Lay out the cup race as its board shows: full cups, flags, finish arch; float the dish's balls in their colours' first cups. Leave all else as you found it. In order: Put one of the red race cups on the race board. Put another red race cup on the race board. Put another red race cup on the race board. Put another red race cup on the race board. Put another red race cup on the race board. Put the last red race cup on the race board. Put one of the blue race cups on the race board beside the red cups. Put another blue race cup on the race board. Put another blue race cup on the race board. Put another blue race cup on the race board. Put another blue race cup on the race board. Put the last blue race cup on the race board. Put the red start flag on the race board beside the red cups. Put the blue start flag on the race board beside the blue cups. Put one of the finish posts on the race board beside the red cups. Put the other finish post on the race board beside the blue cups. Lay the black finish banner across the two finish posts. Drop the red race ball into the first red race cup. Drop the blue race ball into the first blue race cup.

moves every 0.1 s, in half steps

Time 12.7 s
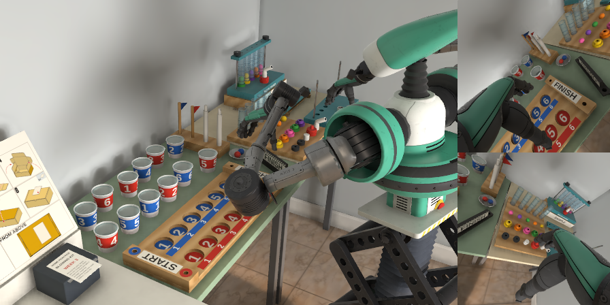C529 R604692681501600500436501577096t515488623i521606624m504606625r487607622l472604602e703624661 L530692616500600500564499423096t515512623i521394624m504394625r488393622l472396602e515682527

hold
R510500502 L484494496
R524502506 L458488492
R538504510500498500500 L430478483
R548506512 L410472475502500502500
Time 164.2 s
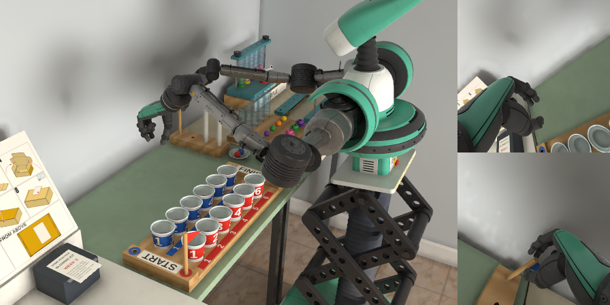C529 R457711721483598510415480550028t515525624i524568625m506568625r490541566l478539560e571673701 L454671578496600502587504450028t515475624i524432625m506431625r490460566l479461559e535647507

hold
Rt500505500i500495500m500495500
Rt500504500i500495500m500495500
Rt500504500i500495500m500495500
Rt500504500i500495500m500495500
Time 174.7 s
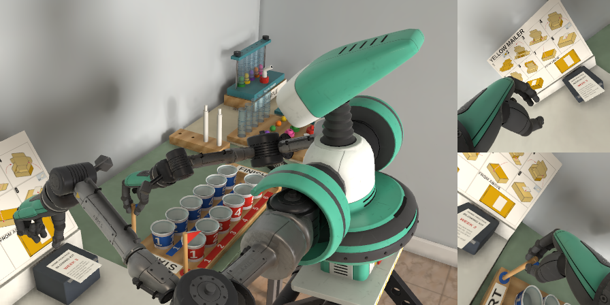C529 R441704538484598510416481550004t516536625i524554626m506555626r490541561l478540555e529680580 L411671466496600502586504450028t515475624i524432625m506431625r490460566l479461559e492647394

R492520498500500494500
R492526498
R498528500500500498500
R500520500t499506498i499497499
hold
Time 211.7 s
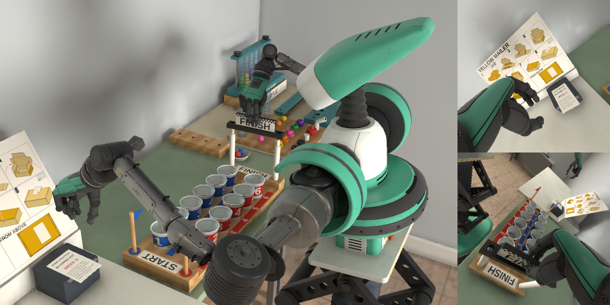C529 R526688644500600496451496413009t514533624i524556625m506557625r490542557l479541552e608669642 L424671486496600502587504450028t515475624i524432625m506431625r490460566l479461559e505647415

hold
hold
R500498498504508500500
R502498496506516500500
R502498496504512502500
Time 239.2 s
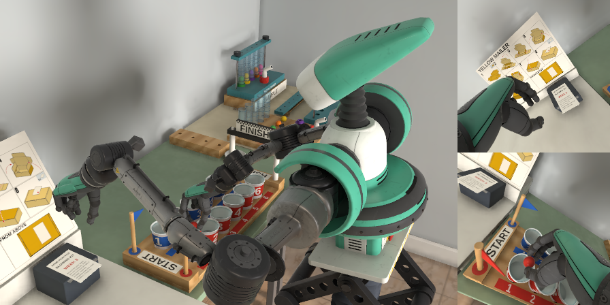C529 R481717540493599488414500551018t515529624i524564625m506562625r490541561l478540555e548687606 L424671486496600502587504450028t515475624i524432625m506431625r490460566l479461559e505647415

R498524502
R498548502
R500548502
R500532500
R500516500
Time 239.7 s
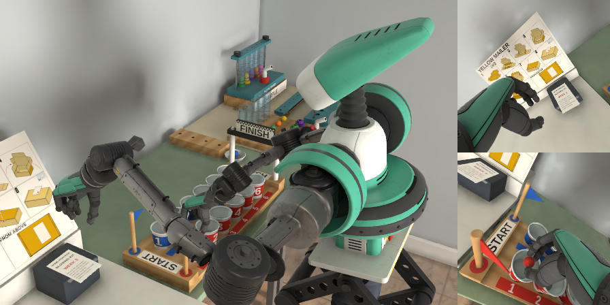C529 R481726541493599488414500551018t515529624i524564625m506562625r490541561l478540555e550690606 L424671486496600502587504450028t515475624i524432625m506431625r490460566l479461559e505647415

hold
hold
hold
Rt500502500i499498500
Rt501500500i500499500m500499500
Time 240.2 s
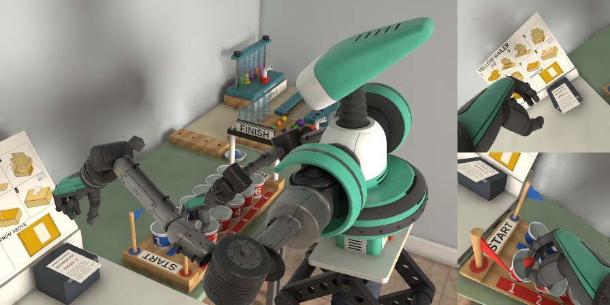C529 R481726541493599488414500551019t515529624i524564626m506562625r490541561l478540555e551691606 L424671486496600502587504450028t515475624i524432625m506431625r490460566l479461559e505647415

R500500500t500499500i500501500m500501500
Rt500498500i500502500m500502500
Rt500498500i500503500m500503500
Rt500497500i500503500m500504500
Ri500504500m500506500r500500502l500500502
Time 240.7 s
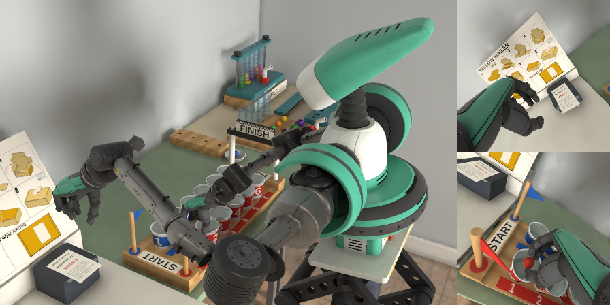C529 R481726541493599488414500551026t515526624i524567626m506565625r490541561l478540555e551691606 L424671486496600502587504450028t515475624i524432625m506431625r490460566l479461559e505647415

Rr500499503
Rr500499503
Rr500500502l500500502
R500486500r500500502
R500460502502498500500r500500502e488482504
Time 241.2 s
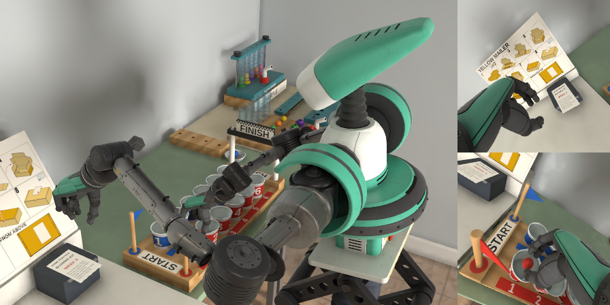C529 R481725541493599488414500551030t515525624i524570626m506569625r490540565l478540558e550691606 L424671486496600502587504450028t515475624i524432625m506431625r490460566l479461559e505647415

R500432508l501500501e482470508
R498412520504496498500e482462514
R498406536504494498500e490460522
R495412556504492498500e498446542
R493430576506492498500e509438558
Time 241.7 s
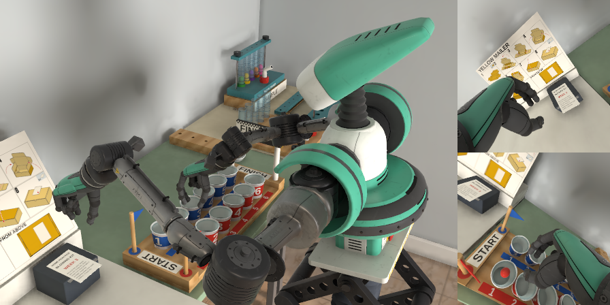C529 R480702550495599491411499546030t515525624i524570626m506569625r490540566l479540559e547680612 L424671486496600502587504450028t515475624i524432625m506431625r490460566l479461559e505647415

R489450592506492498500e525452562
R487468600506492498500e541470560
R487482606506492498500
R489492608508492500500
R491498608508492498500
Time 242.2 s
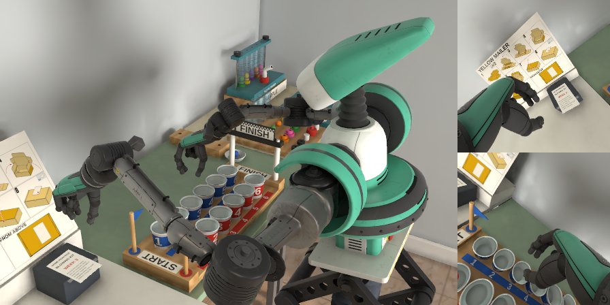C529 R477696578497600496408498540030t515525624i524570626m506569625r490540566l479540559e558672627 L424671486496600502587504450028t515475624i524432625m506431625r490460566l479461559e505647415

R495500608508492498500
R497500608508490498500
R501500608508490498500
R505500608508490498500
R509500606508490498500
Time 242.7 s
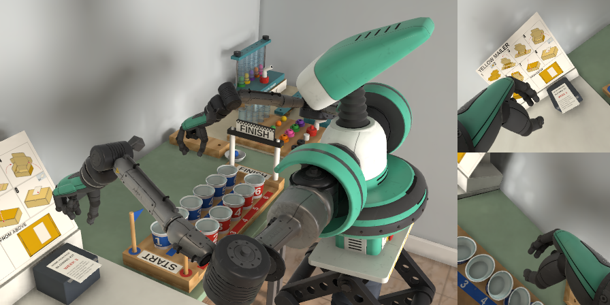C529 R477696607499600503405498531030t515525624i524570626m506569625r490540566l479540559e572670637 L424671486496600502587504450028t515475624i524432625m506431625r490460566l479461559e505647415

R513500606508490498500
R519498604508490500500
R523500604508490500500
R529500604510490498500
R533500602510490498500
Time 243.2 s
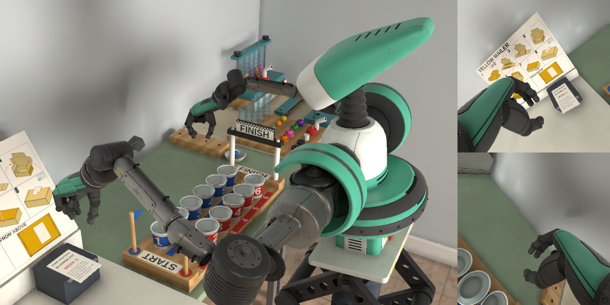C529 R483696635500599510402498522030t515525624i524570626m506569625r490540566l479540559e587667642 L424671486496600502587504450028t515475624i524432625m506431625r490460566l479461559e505647415

R537498600508490498500
R543500596508490498500
R549500596508490498500
R551500594508490498500e552478506
R553502593508490498500
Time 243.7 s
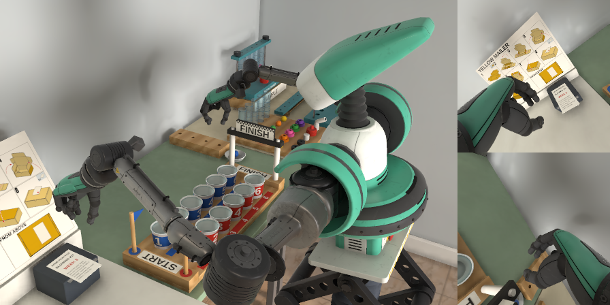C529 R495696661500599517401498512030t515525624i524570626m506569625r490540566l479540559e601663644 L424671486496600502587504450028t515475624i524432625m506431625r490460566l479461559e505647415

R553508593506492498500
R551522588506492498500
R549538584506492498500
R543558574506492498500
R535578562506492498500
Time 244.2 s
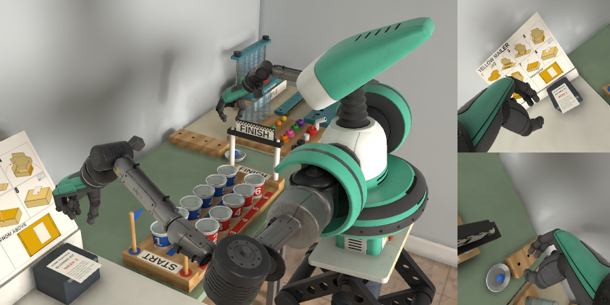C529 R508706683500598522400499505030t515525624i524570626m506569625r490540566l479540559e610662644 L424671486496600502587504450028t515475624i524432625m506431625r490460566l479461559e505647415

R526592544506494498500
R518600530506494498500
R510596516
R504580508502496500500
R502550502502498500500
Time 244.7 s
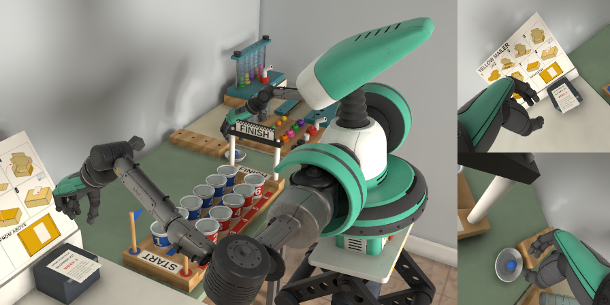C529 R512730689500597525400500500030t515525624i524570626m506569625r490540566l479540559e610668643 L424671486496600502587504450028t515475624i524432625m506431625r490460566l479461559e505647415

R500522500
hold
hold
hold
R502508500492506502500
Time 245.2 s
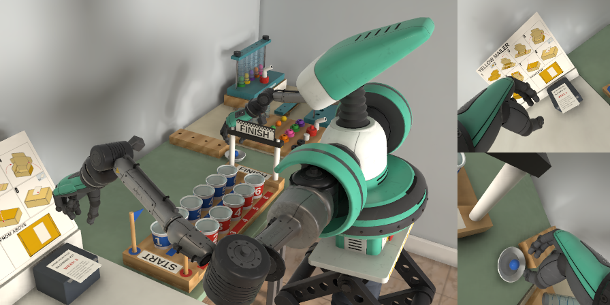C529 R512731689500597525400500500030t515525624i524570626m506569625r490540566l479540559e610669642 L424671486496600502587504450028t515475624i524432625m506431625r490460566l479461559e505647415

R504520500482514502500e492502500
R504528500476518502500e488506500
R502530500478516502500
R502536500486510500500
R502536500494504500500
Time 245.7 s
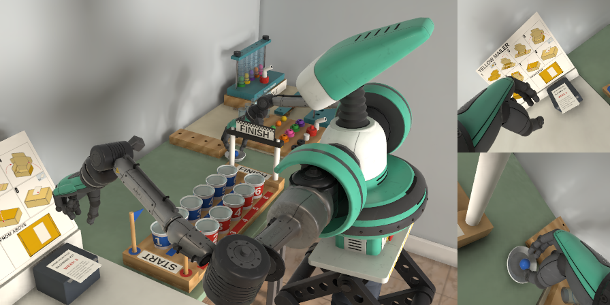C529 R513739689501600509401500513030t515525624i524570626m506569625r490540566l479540559e607671642 L424671486496600502587504450028t515475624i524432625m506431625r490460566l479461559e505647415

R502530500
R500520500
hold
hold
hold
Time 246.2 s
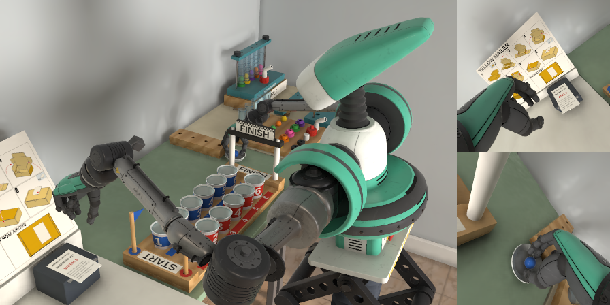C529 R513743688501600509401500513030t515525624i524570626m506569625r490540566l479540559e606673642 L424671486496600502587504450028t515475624i524432625m506431625r490460566l479461559e505647415

R500502498t500505500i500494500m500496500
hold
Rt500505500i500494499m500496500
Rt499500500i500498499m500501500
Rt500504499i499497499m500499500r500500499l500500499
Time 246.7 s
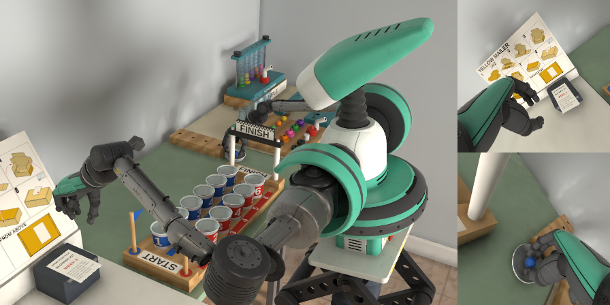C529 R513743688501600509401500513022t515528625i524564625m506566625r490540566l479540559e606673642 L424671486496600502587504450028t515475624i524432625m506431625r490460566l479461559e505647415

Ri499498500r500500497l500500498
hold
R502496500m500498499r500500497l500500498
R502474500i500497499l500500498
R500444498t501504499r500501498
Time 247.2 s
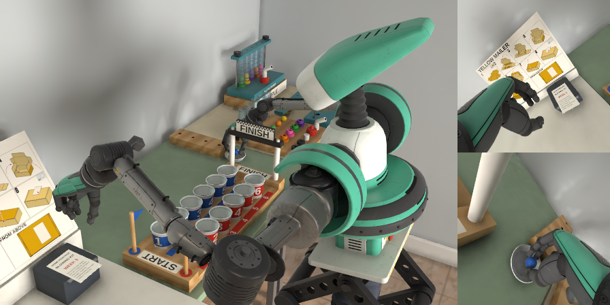C529 R513740688501600509401500513020t515529624i524563625m506565625r490540562l478540556e606673642 L424671486496600502587504450028t515475624i524432625m506431625r490460566l479461559e505647415

R496414494500502500500
R490398486498504502500
R478398474496506502500
R466406460496506500500
R453422444496506500500e480482506
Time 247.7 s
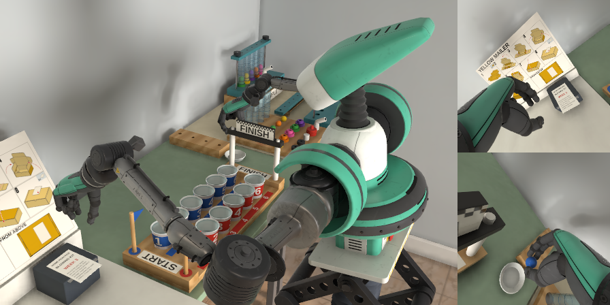C529 R507715681500600507401499517019t515530624i524563625m506565625r490541561l478540555e609666643 L424671486496600502587504450028t515475624i524432625m506431625r490460566l479461559e505647415

R441442431496506500500
R433462423496508502500
R431480419496508502500
R431492415496508502500
R429496413494508502500
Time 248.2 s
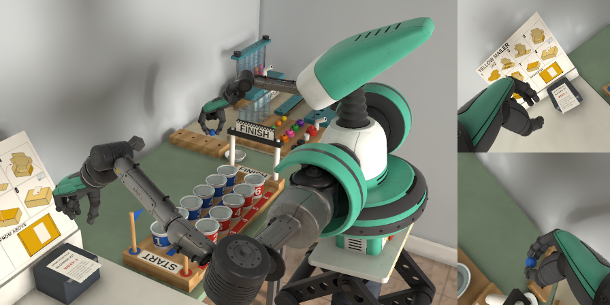C529 R489708660500600503403499524019t515530624i524563625m506565625r490541561l478540555e598667643 L424671486496600502587504450028t515475624i524432625m506431625r490460566l479461559e505647415

R433498411494508502500
R437500409496508502500e442510489
R441500407496508502500
R445498405494510502500
R449498402494510502500
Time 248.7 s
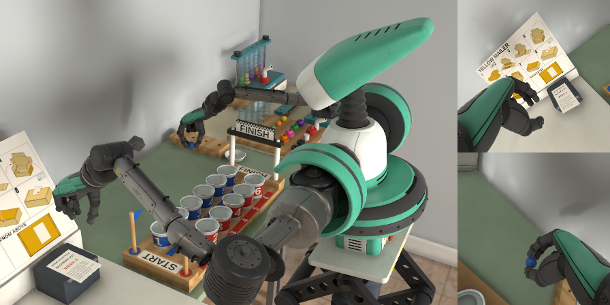C529 R473708636498600498405499532019t515530624i524563625m506565625r490541561l478540555e582670640 L424671486496600502587504450028t515475624i524432625m506431625r490460566l479461559e505647415

R453500400494508502500
R459500398496508502500
R465500396496510502500e446508473
R471500394494510502500e448506472
R477500392494508502500
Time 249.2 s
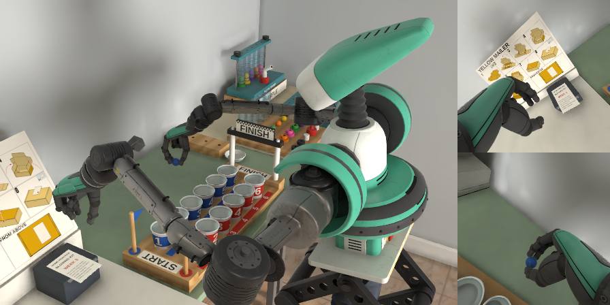C529 R463709608496600494408499540019t515530624i524563625m506565625r490541561l478540555e567673633 L424671486496600502587504450028t515475624i524432625m506431625r490460566l479461559e505647415

R481498390496508502500
R487500390496508502500
R491500390494506502500
R495500390494506502500
R497504390496506500500e452506452
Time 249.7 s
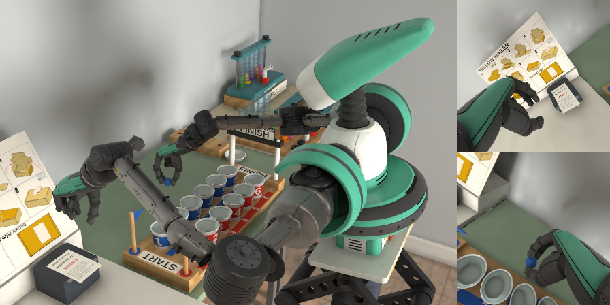C529 R459709578494599490411499546019t515530624i524563625m506565625r490541561l478540555e554677622 L424671486496600502587504450028t515475624i524432625m506431625r490460566l479461559e505647415

R495510390496506500500e453504446
R495520394496506502500e457510442
R495528400496506502500
R497540428
R498542458498502500500
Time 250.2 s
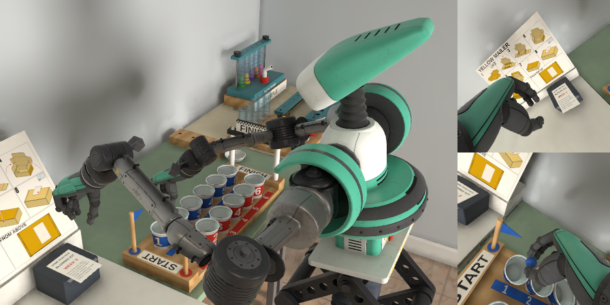C529 R458716554493599489413500550019t515530624i524563625m506565625r490541561l478540555e544680607 L424671486496600502587504450028t515475624i524432625m506431625r490460566l479461559e505647415

R500528484
hold
hold
R500500502
R500504500
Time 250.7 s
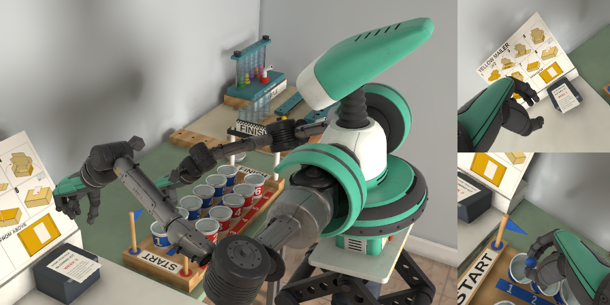C529 R458719553493599488413500550019t515530624i524563625m506565625r490541561l478540555e544682606 L424671486496600502587504450028t515475624i524432625m506431625r490460566l479461559e505647415

R500518498
R502532496
R502534496
R502528498
R500516500
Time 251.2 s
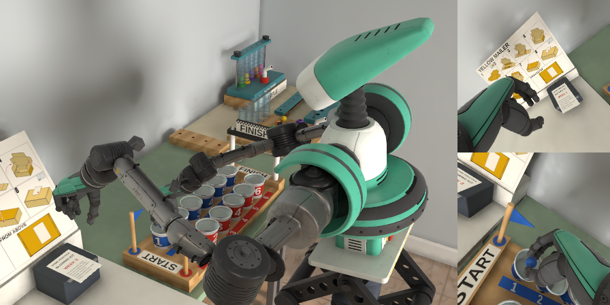C529 R458726552493599488413500550019t515530624i524563625m506565625r490541561l478540555e546685605 L424671486496600502587504450028t515475624i524432625m506431625r490460566l479461559e505647415

hold
hold
hold
Rt500502500i500499500m500499500
Rt501500500i500499500m500499500
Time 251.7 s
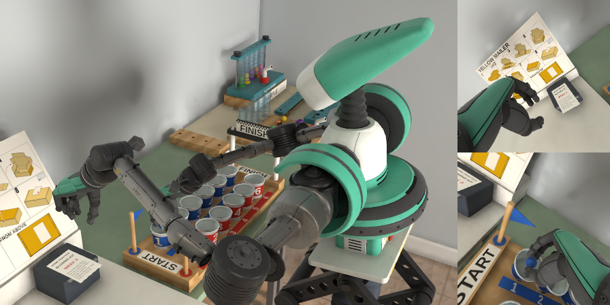C529 R458726553493599488413500550020t515530624i524563625m506565625r490541561l478540555e546685605 L424671486496600502587504450028t515475624i524432625m506431625r490460566l479461559e505647415

Rt500499500i500501500m500501500
Rt500498500i500502500m500502500
Rt500498500i500503500m500503500
Rt500497500i500503500m500504500
Rt500496500i500506500r500500502l500500502
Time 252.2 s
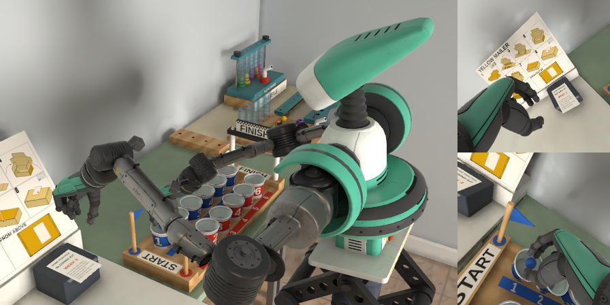C529 R458726553493599488413500550026t515526624i524566625m506569625r490541561l478540555e546685605 L424671486496600502587504450028t515475624i524432625m506431625r490460566l479461559e505647415

Rt500496500
Rm500501500r500499503
Rr500500502l500500502
R502490502r500500502
R504470506r500500502l501500501
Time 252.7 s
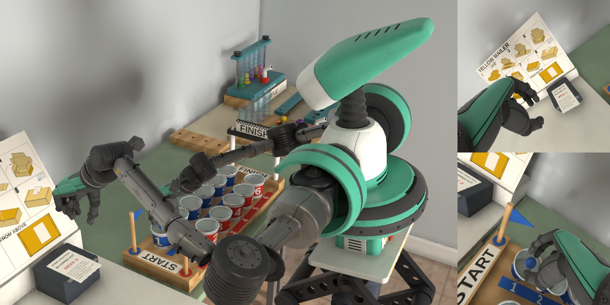C529 R458725553493599488413500550032t515523624i524571625m506570625r490541565l478540559e546685605 L424671486496600502587504450028t515475624i524432625m506431625r490460566l479461559e505647415

R514450520l501500501e504478526
R528440542
R537434560
R541434570
R543434572
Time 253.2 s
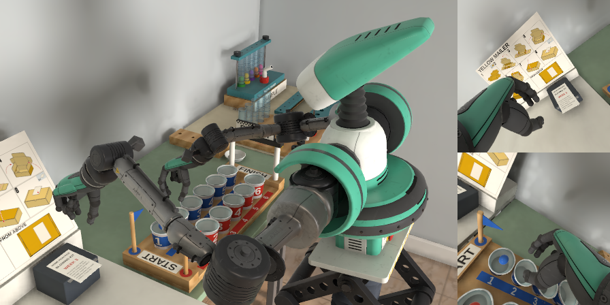C529 R466709566492599488414500550033t515523624i524571625m506570625r490540566l479539559e551680616 L424671486496600502587504450028t515475624i524432625m506431625r490460566l479461559e505647415

R545434570502500500500e539472556
R545434570e541470554
R543434570e544472550
R543434570e546472544
R543434570
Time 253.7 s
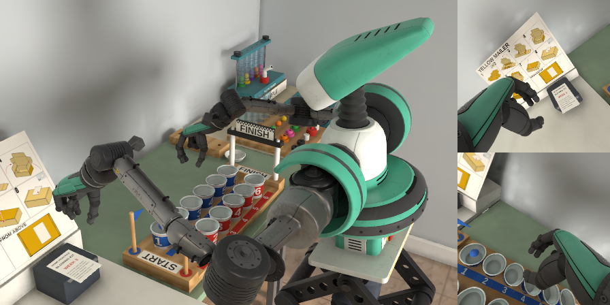C529 R478691585492599488414499550033t515523624i524571625m506570625r490540566l479539559e563673630 L424671486496600502587504450028t515475624i524432625m506431625r490460566l479461559e505647415

R539442562
R532454550
R522468534
hold
hold
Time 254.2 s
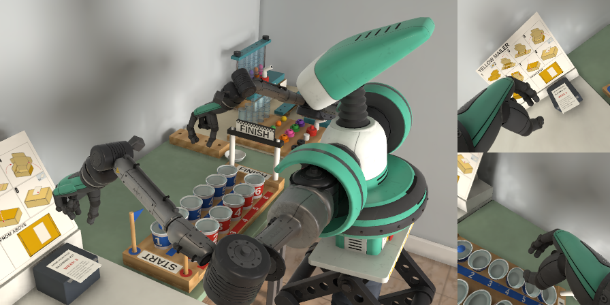C529 R484682594492599488414500550033t515523624i524571625m506570625r490540566l479539559e571669636 L424671486496600502587504450028t515475624i524432625m506431625r490460566l479461559e505647415

hold
hold
R512518496502500498500t500497500i500503500m500503500
R528538492504500498500t500491500i500508500m500509500
R542560488506500498500t500486500i500513500m500514500
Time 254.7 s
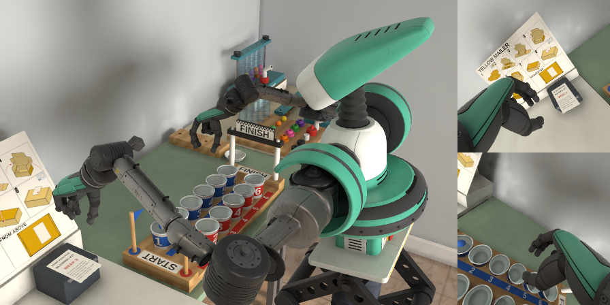C529 R488688593493599490414499550044t515518624i524576625m506576625r490540566l479539559e573671636 L424671486496600502587504450028t515475624i524432625m506431625r490460566l479461559e505647415

R550576486506500496500t500483500i500516500m500517500
R556582485508500494500t500483500i500517500m500516500e540522506
R556584485510500492500m500511500e536520504
R556582485510500494500e534522500
R554580485508500494500e534524498
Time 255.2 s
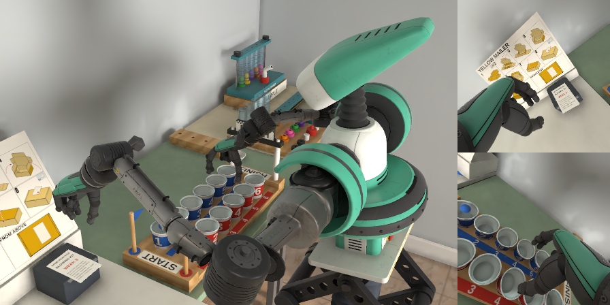C529 R502710589498600498414499550082t515498624i524595626m507595625r490540566l479539559e583677638 L424671486496600502587504450028t515475624i524432625m506431625r490460566l479461559e505647415

R546566486506500496500e528520498
R534550488
R518528494
R506508498500500498500
R500500500
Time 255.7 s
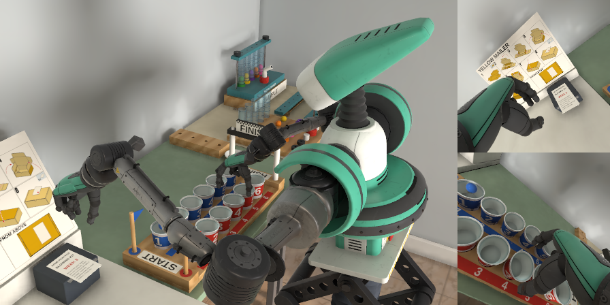C529 R509718587500600500414500550082t515498624i524595626m507595625r490540566l479539559e588681638 L424671486496600502587504450028t515475624i524432625m506431625r490460566l479461559e505647415

hold
hold
hold
R498522502492500504500
R496544502486500506500
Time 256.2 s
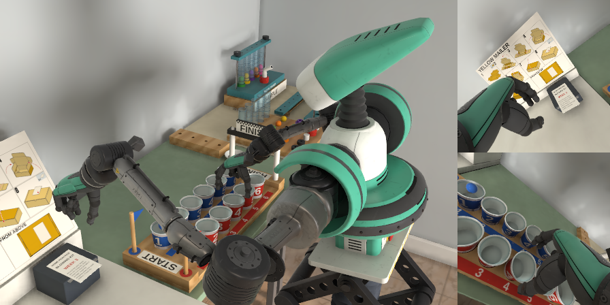C529 R508722587499600496414501550082t515498624i524595626m507595625r490540566l479539559e589681638 L424671486496600502587504450028t515475624i524432625m506431625r490460566l479461559e505647415

R498552502488502506500
R500546500
R500536500500500500500
R500524500
hold
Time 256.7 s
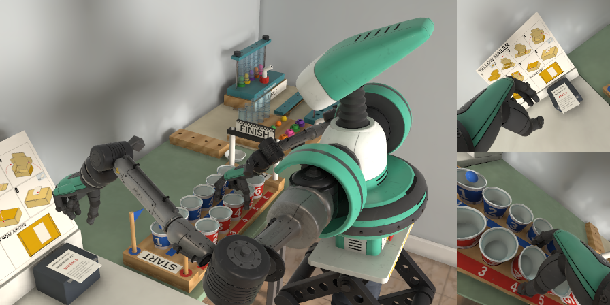C529 R508732587498600493414501550082t515498624i524595626m507595625r490540566l479539559e594684637 L424671486496600502587504450028t515475624i524432625m506431625r490460566l479461559e505647415

hold
hold
R502500500t500506500i500495500m500494500
R502502500t500511500i500489500m500488500
Rt500512500i500489500m500488500
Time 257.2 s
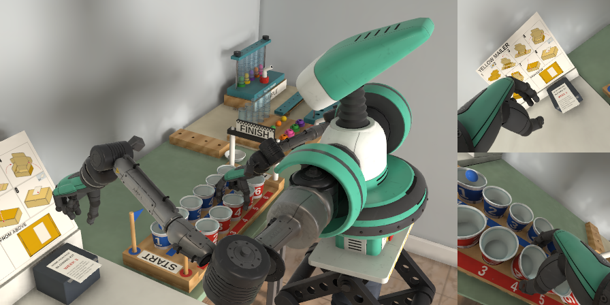C529 R508732587497600493414501550066t515506624i524587626m507587625r490540566l479539559e594684637 L424671486496600502587504450028t515475624i524432625m506431625r490460566l479461559e505647415

Rt500511500i500489500m500488500
Rt500501500i499500500m500499500
Rt500505500i499498500m500497500r500500499l500500499
Rt500510499i499496499m500495499r500500497l500500497
R500500500t500511499
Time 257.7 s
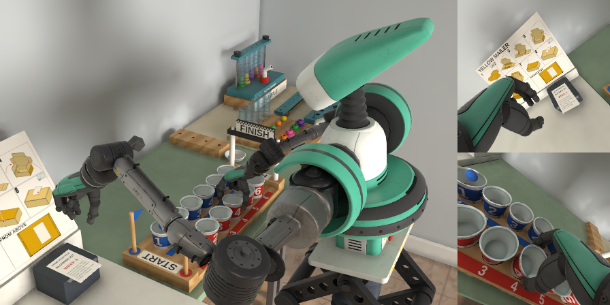C529 R508732587497600493414501550057t515510624i523583625m507583625r490540564l479540557e594684637 L424671486496600502587504450028t515475624i524432625m506431625r490460566l479461559e505647415

Rt500511499i500495500m500494499r500500497
Ri500494500m500493499r500500497l501501498
Rt500510499r500500497l501501498
Rt500511499r500500497l501501498
Rm500493499r500500497l500500498
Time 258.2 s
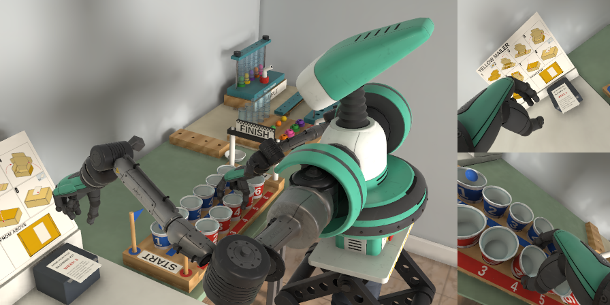C529 R508732587497600493414501550054t515512624i524581625m507581625r490540560l479541554e594684637 L424671486496600502587504450028t515475624i524432625m506431625r490460566l479461559e505647415

hold
R500498500502500500500i500494499r500501497l500500498
R500498500504500498500
R500498498504500498500
R498498496506500496500t501511499m499494499r499501499l500501499
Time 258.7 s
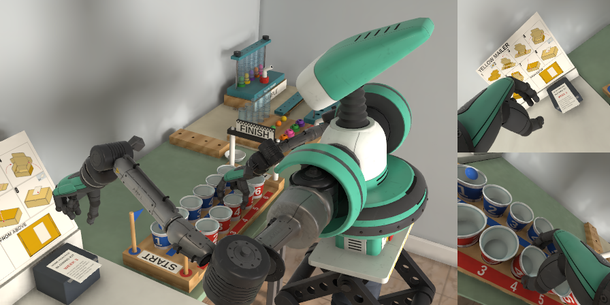C529 R508732587499600496414501551051t515513624i524579625m507580625r490541557l479541552e593685636 L424671486496600502587504450028t515475624i524432625m506431625r490460566l479461559e505647415

R498498496506500496500
R498498496506500496500
R500498496506500496500m500494499r500502499
R500498498
hold
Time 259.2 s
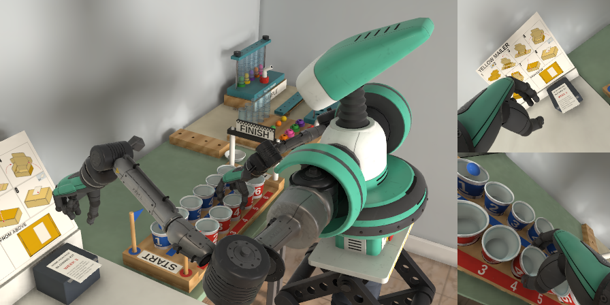C529 R508732587502600500414501551050t515514624i524578625m506579625r490543556l478542551e589686635 L424671486496600502587504450028t515475624i524432625m506431625r490460566l479461559e505647415

R500498500502500500500
hold
Rt500510499i499495500m500494499
hold
R500500498504500498500
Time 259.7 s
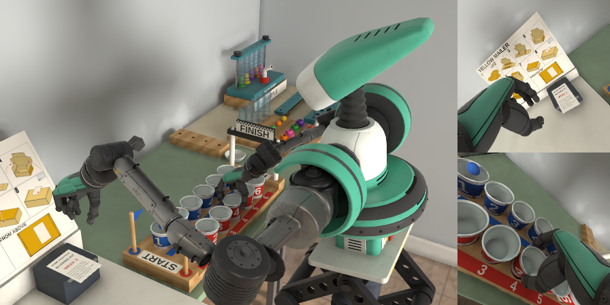C529 R508732587502600502414501551049t515514624i523578625m506578625r490543556l478542551e589686635 L424671486496600502587504450028t515475624i524432625m506431625r490460566l479461559e505647415

R500500496506500498500
R498500496506500498500
R500502498
R500502500500500500500e496494502
R502502500
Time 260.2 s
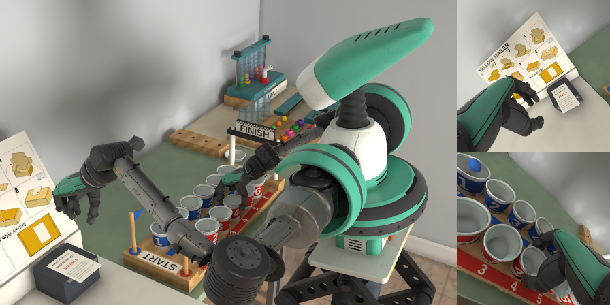C529 R508732586503600505414500551048t515515624i523577625m506578625r490543556l478542551e587686634 L424671486496600502587504450028t515475624i524432625m506431625r490460566l479461559e505647415

R500502500
hold
Rt501511499i500496500m500494499
hold
hold
